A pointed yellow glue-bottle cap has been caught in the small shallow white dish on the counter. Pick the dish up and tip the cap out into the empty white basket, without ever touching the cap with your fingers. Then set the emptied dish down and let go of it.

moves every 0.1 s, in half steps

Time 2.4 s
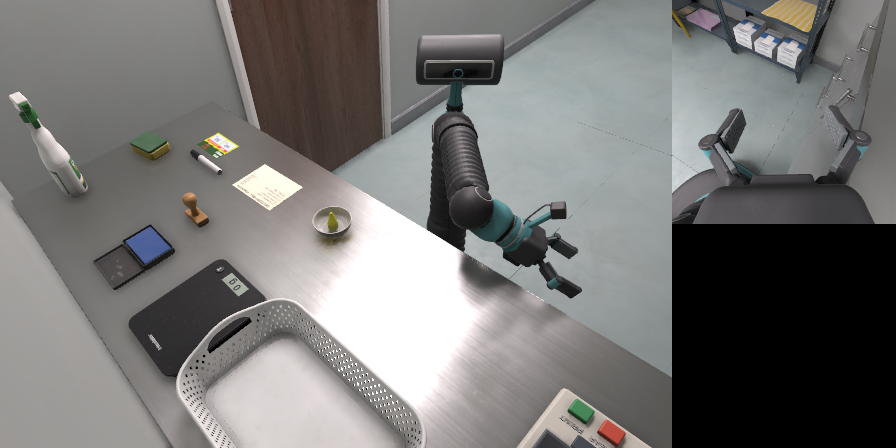C545 R593682392581550469471488405096e554675503

hold
R500494500
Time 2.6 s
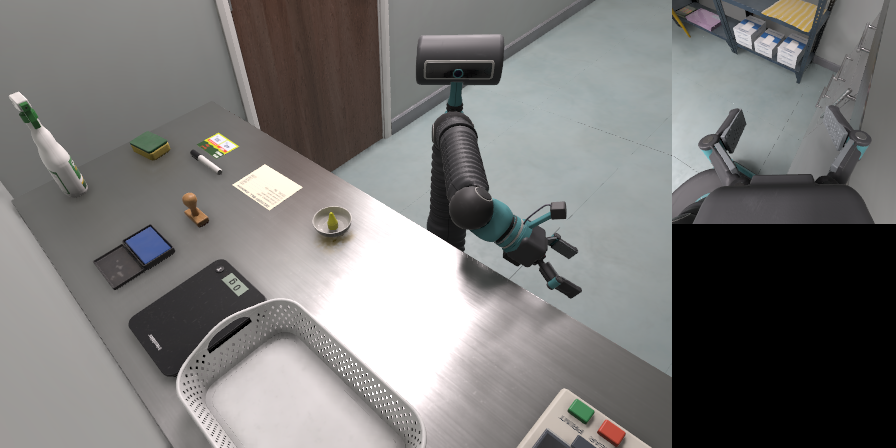C545 R593681392581550469471488405096e554675503

R500482500e500482500
R500464500e500464500
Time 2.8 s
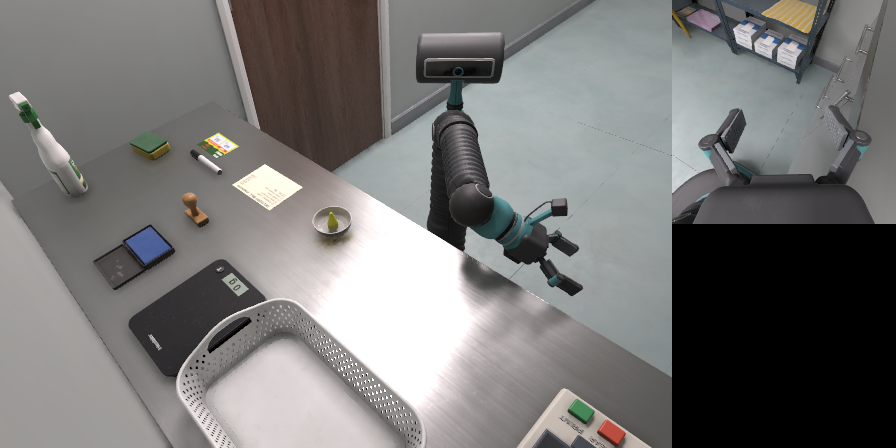C545 R593679392581550469471488405096e554674503

R500452500e500454500
R500446500e500456498
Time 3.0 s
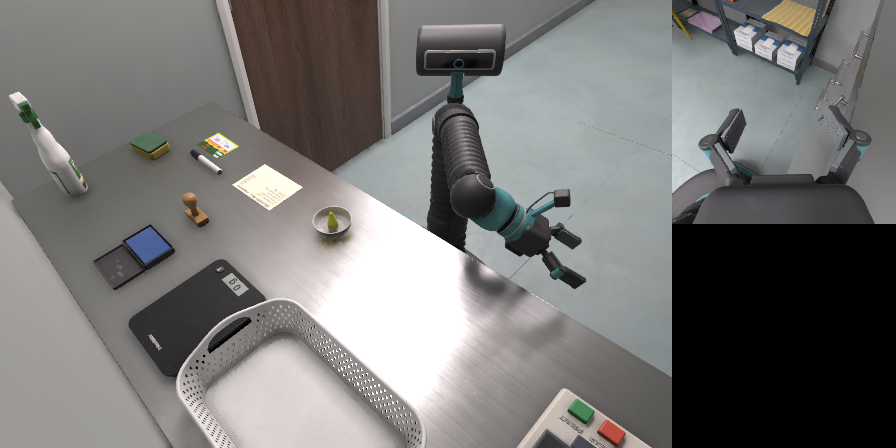C545 R593673392581550469471488405096e554669503

R500452500e500458498
R500460500e500460500
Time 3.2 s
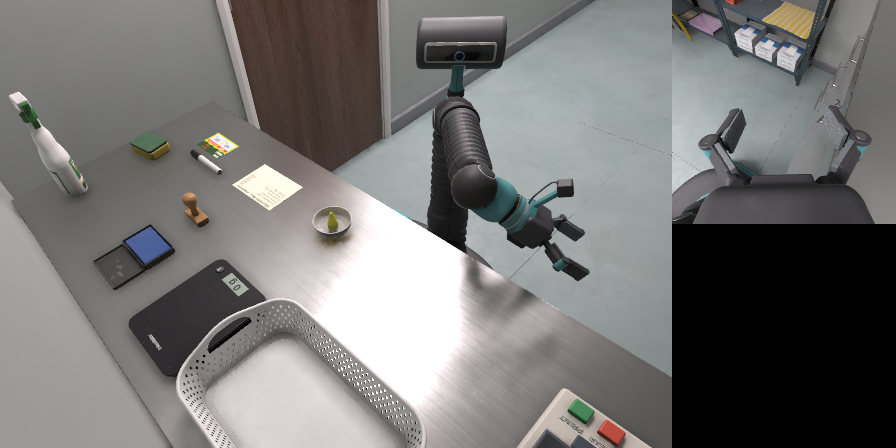C545 R593668392581550469471488405096e554665503

R500464500e500460502
R500472500e500460504
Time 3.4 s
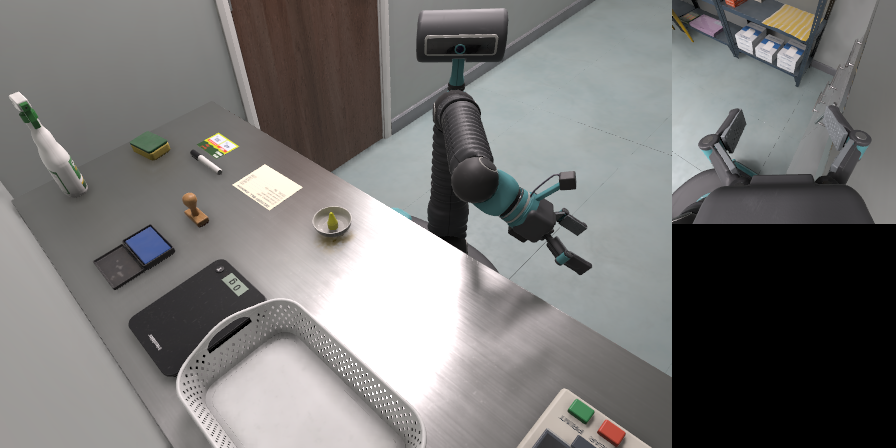C545 R593664392581550469471488405096e554660503

Re500476502
hold
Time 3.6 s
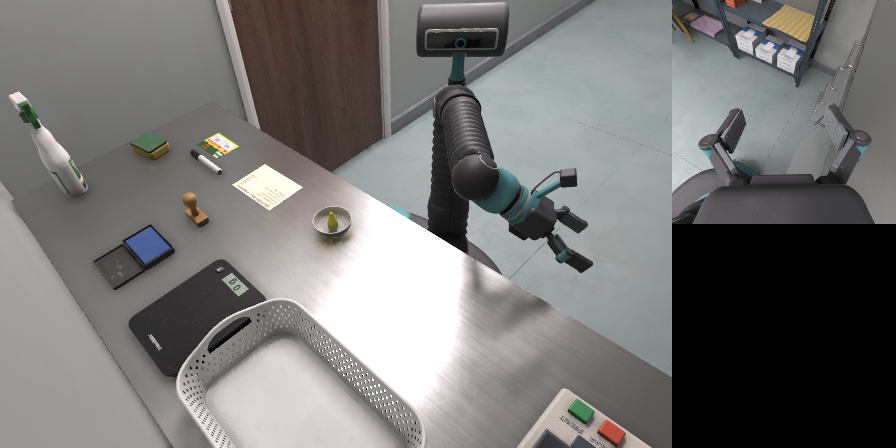C545 R593664392581550469471488405096e554657503

hold
hold
hold
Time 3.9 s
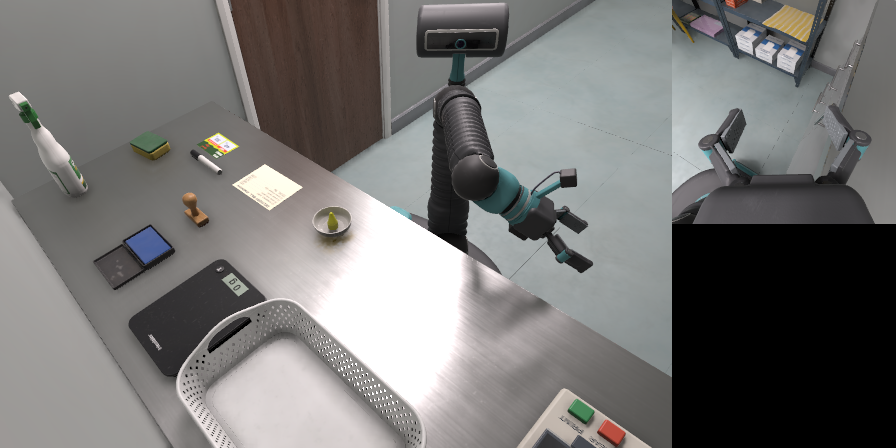C545 R593664392581550469471488405096e554657503

R470488496500502500460
R438478492500504500460
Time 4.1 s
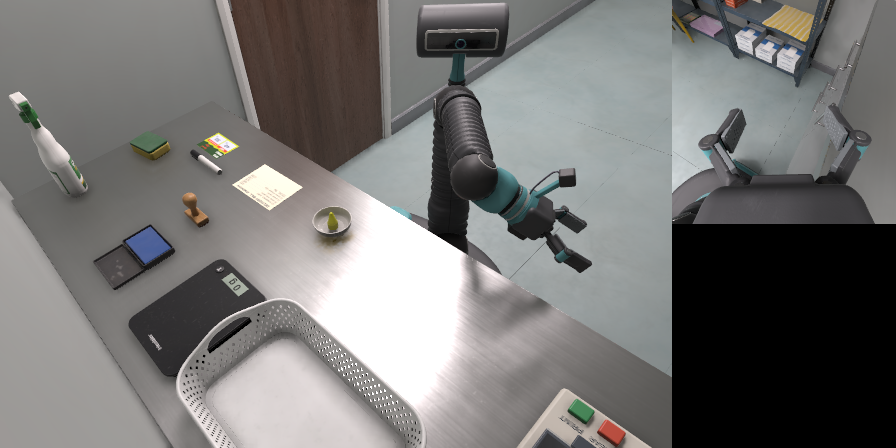C545 R591663392581550468470488405096e554657503

R412474492502508502460
R402474494502512502500
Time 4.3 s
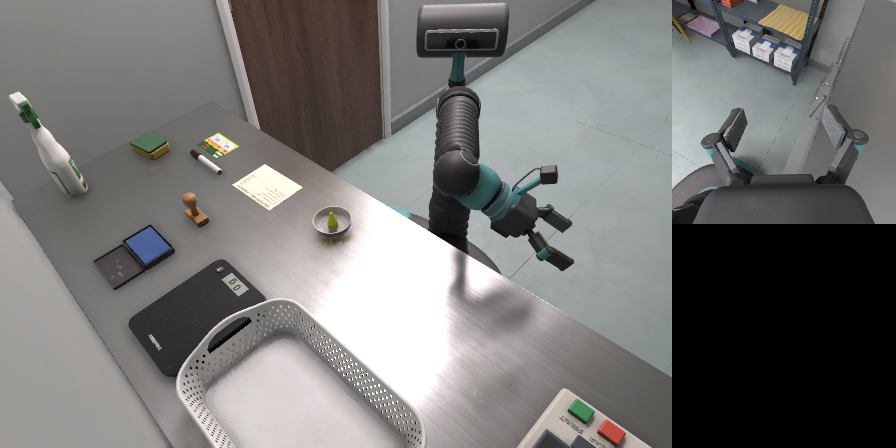C545 R582660391580550467468488406088e556657501

R394476501504520504460
R394478509506528506460
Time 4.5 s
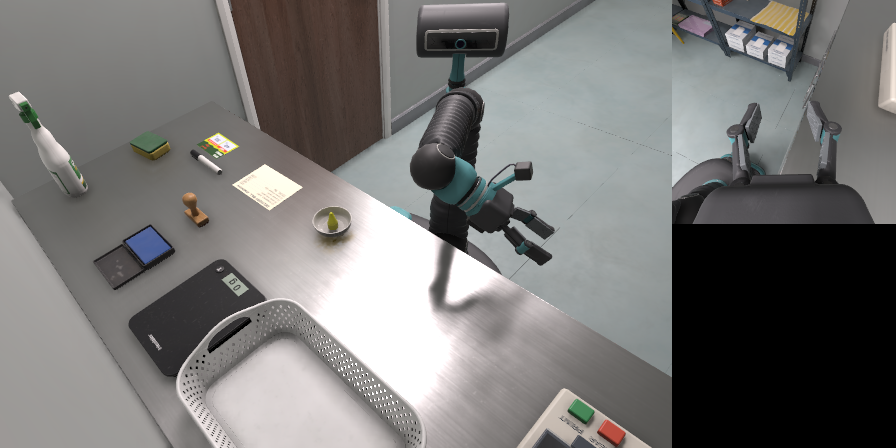C545 R570657390577551462462489408050e557657499

R398482517506534506465
R404488522506536506500
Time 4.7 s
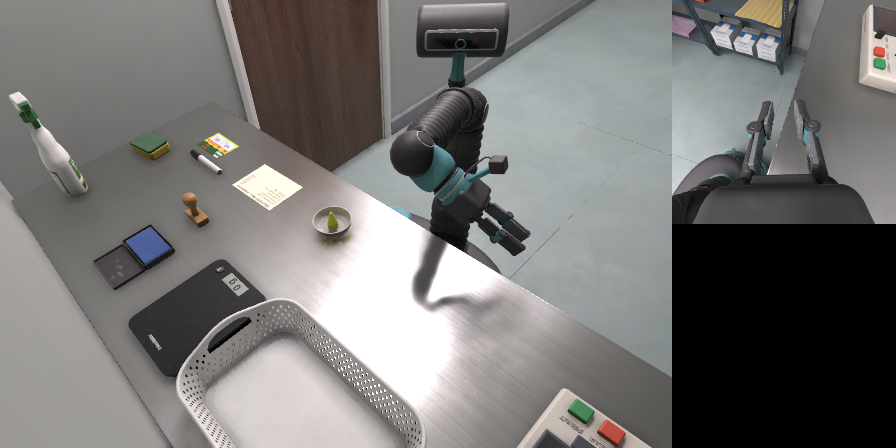C545 R559655392571554454451490413021e560657499

R410490528506536508500
R414494532506538508500
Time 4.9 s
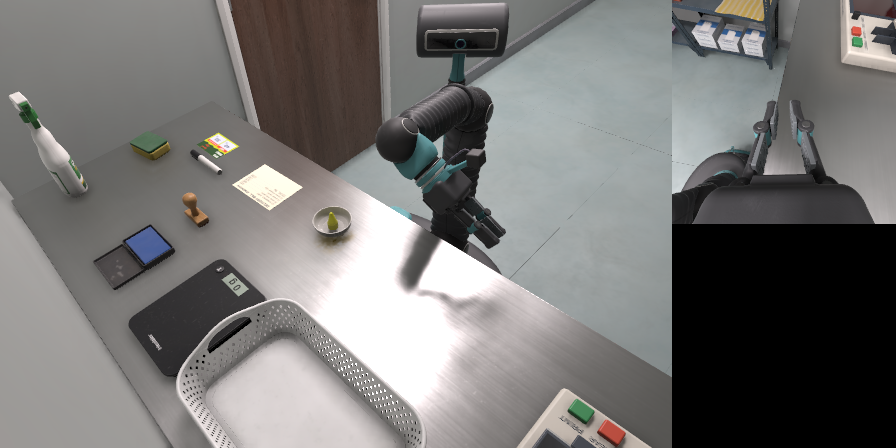C545 R550654395563556446441491420015e563657500

R418496538506538508500
R420498542506538508500
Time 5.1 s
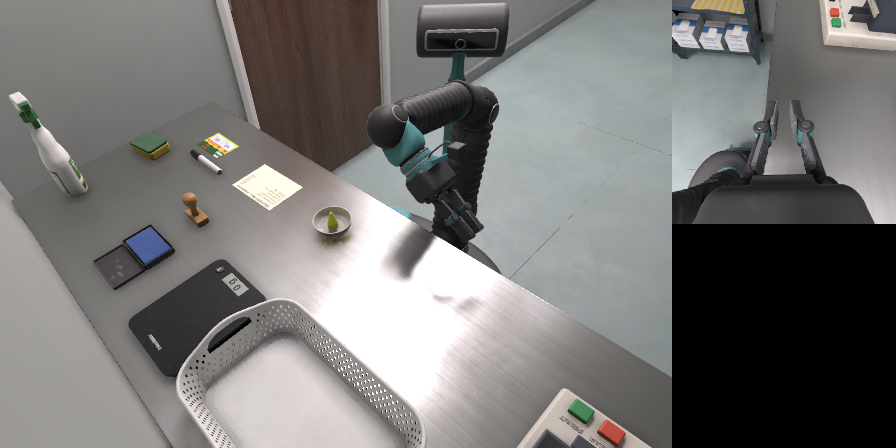C545 R541654399554558439430490429015e567658502

R424500546506538508500
R428504550506538508500
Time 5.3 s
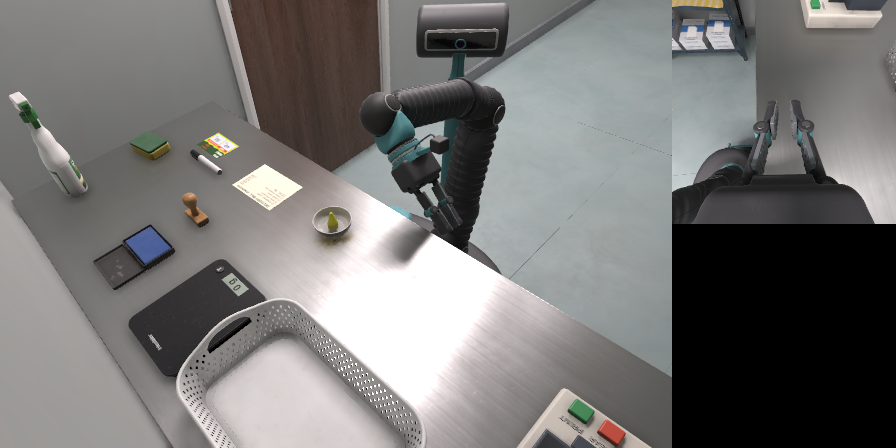C545 R532653404544561434422490439015e571659502

R430506550508540508500
R434506552508540508500
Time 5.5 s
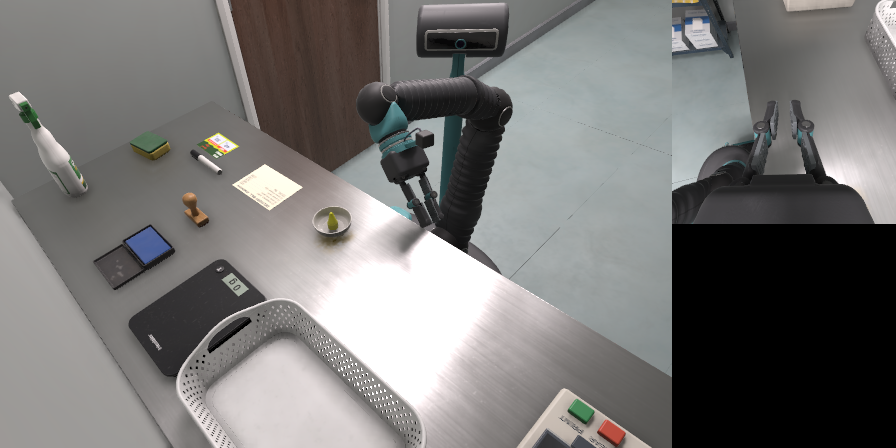C545 R525654409533563430414489450015e575660502

R438506554506538508500
R442508554506538508500
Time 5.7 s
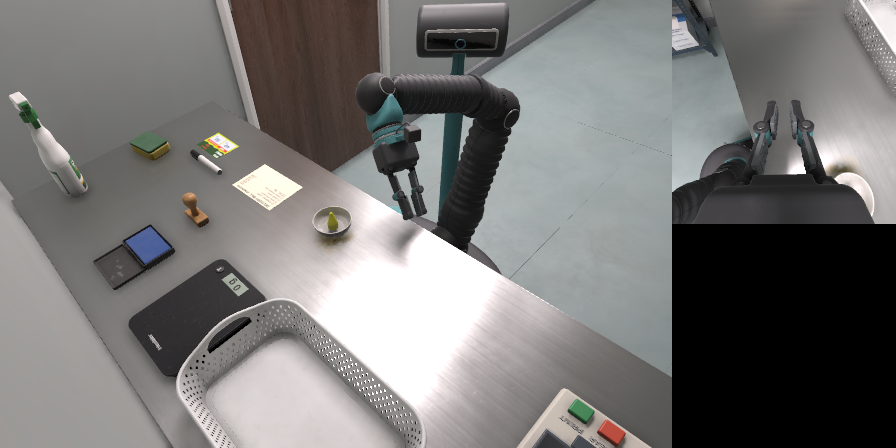C545 R518654415521565427408488462015e580661501

R446510554506538508500
R450510554506538508500
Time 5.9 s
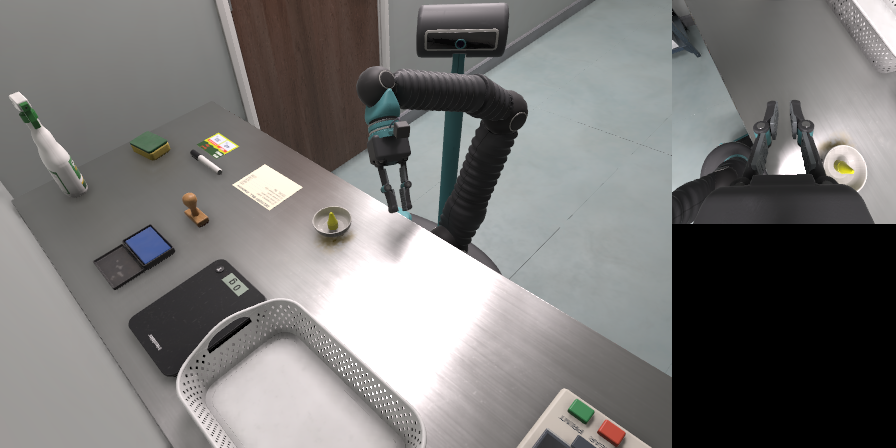C545 R512655420510567426404486475015e584662500

R452510552506540508500
R456510550506540508500
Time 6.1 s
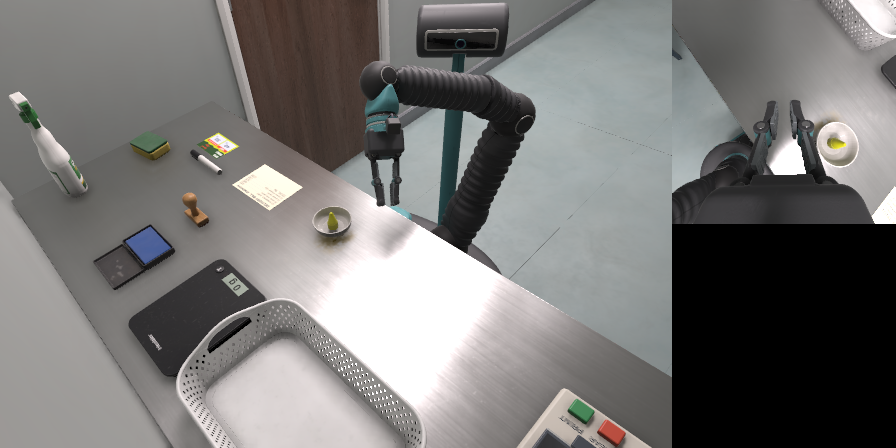C545 R507656426497568427402484488015e588663498

R462510548506538508500
R466508546506538508500
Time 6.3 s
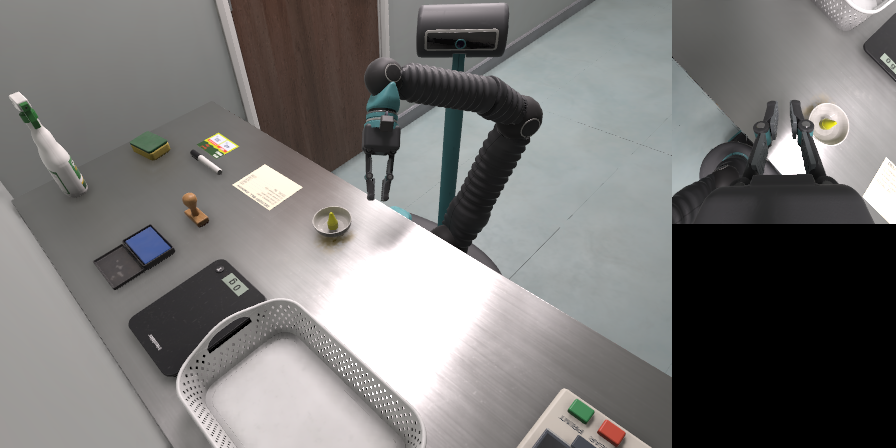C545 R503657431486569429402481501015e592664497

R468510546506540506500
R470510544506538506500
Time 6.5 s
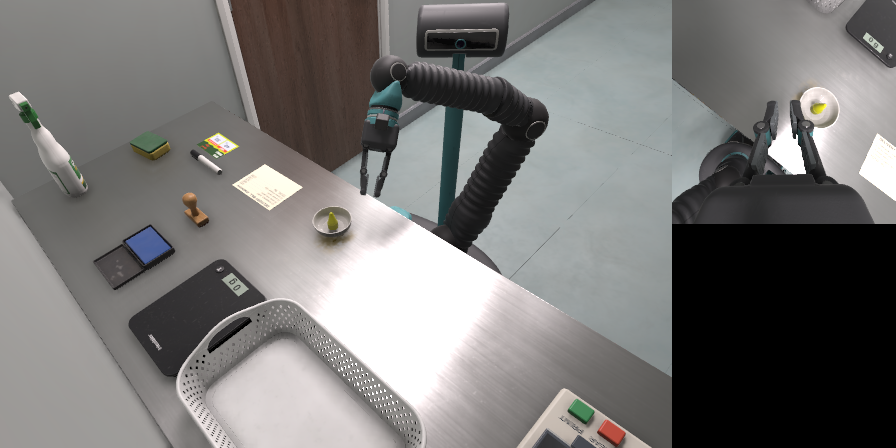C545 R500658436475570433403479515015e595666496

R474508540506534506500
R480506536504528506500
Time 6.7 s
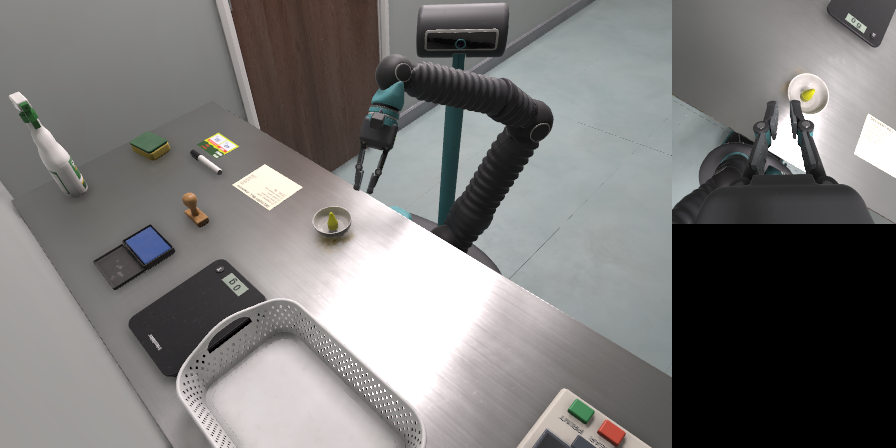C545 R497659440465571438406477526015e598667496

R490504524502516504500
R498502508502506502500
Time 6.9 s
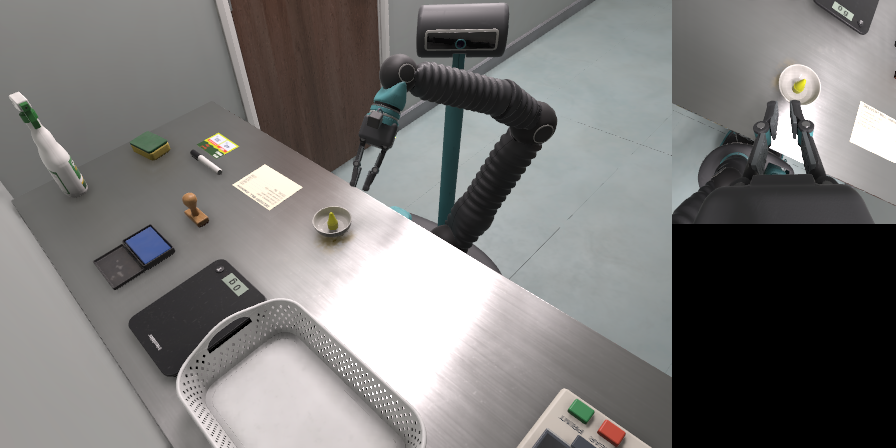C545 R496660443460570441409475532015e600668495

R498502500
hold
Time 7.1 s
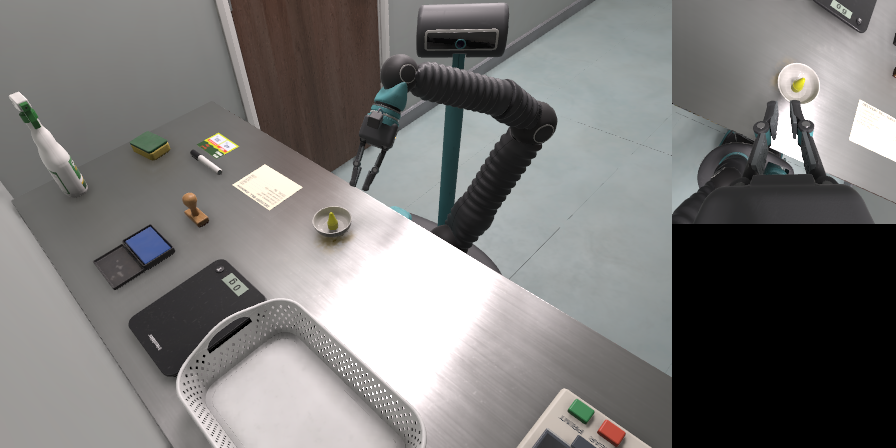C545 R495660443460571442409475533015e600668496

hold
R494504474
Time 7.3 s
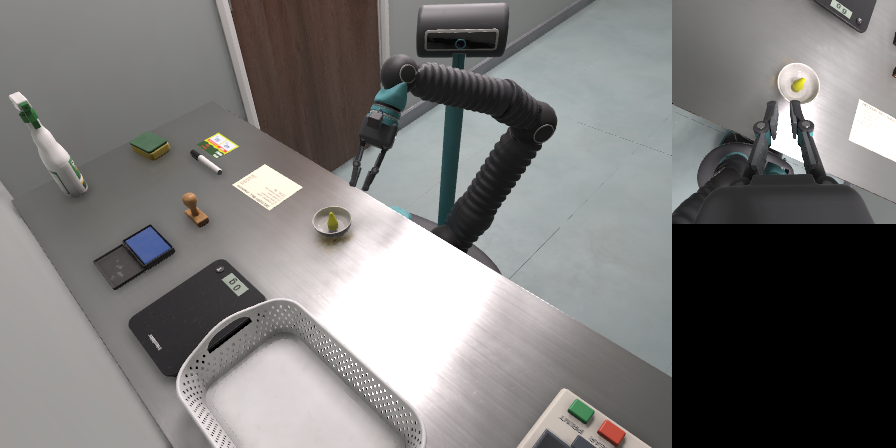C545 R495660443460571442409475533015e600668496

R488510450
R480522440
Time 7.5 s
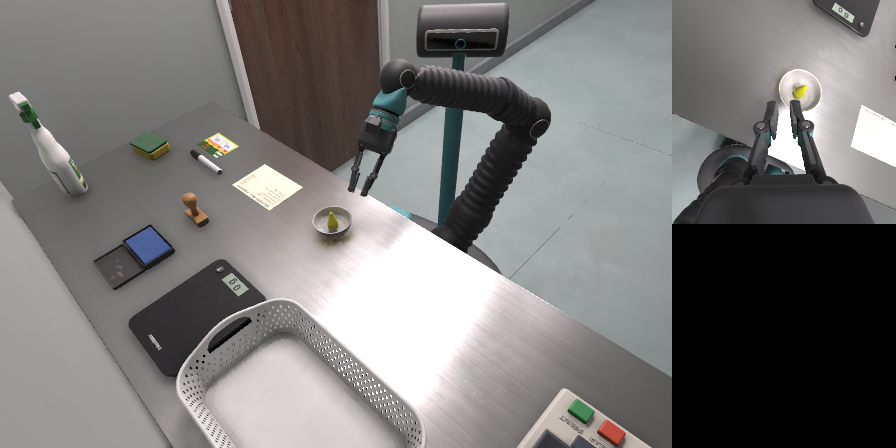C545 R494661437460571442409475533015e596667501

R480530444
R480536458
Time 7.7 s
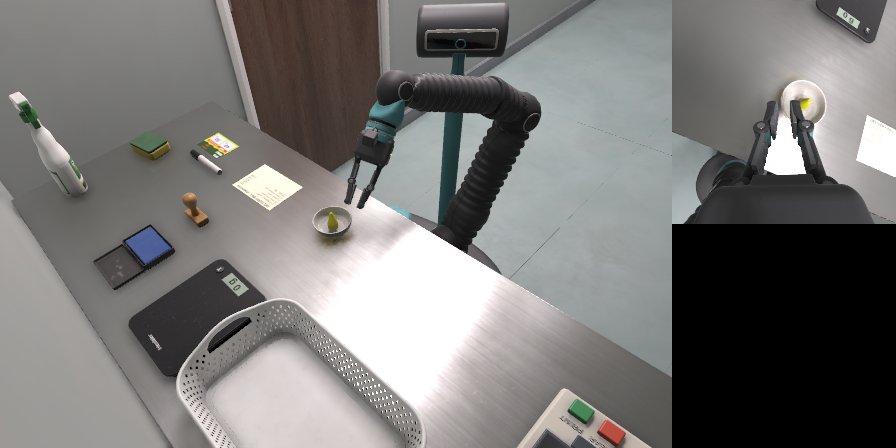C545 R492664431460571442409475533015e592666505

R484536474
R488532488
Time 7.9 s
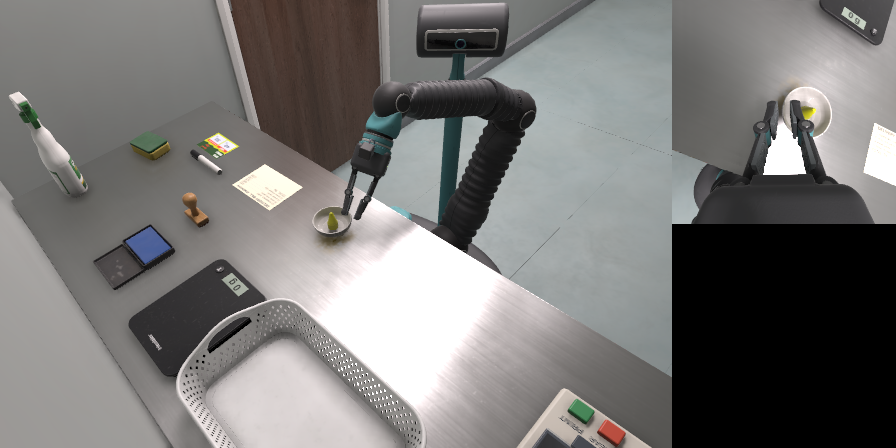C545 R490668428460571442409475533015e590665507

R492526494
R494520498
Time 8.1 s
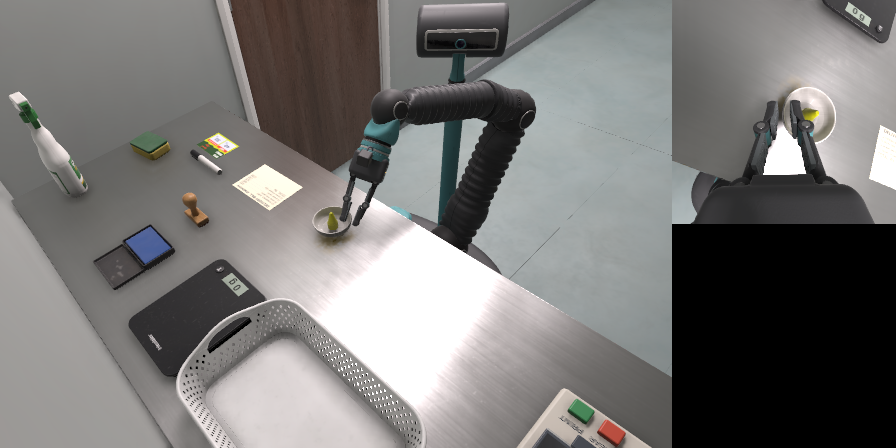C545 R489671428460571442409475533015e590665507

R496516500
R498510500
